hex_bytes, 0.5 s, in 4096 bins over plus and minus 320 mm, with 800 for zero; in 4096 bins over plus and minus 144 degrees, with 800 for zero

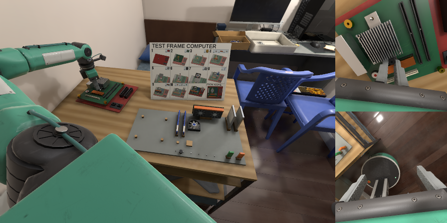R 431 291 66, 0 100 0, 77 0 -64, 110. L -407 516 672, 0 100 0, 60 0 -80, 13. Base. Head 40 47. Camera 575, 0 73 68, 100 0 0

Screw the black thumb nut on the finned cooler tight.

8008008008008008000008018087FF80380278DBE2800800800800800
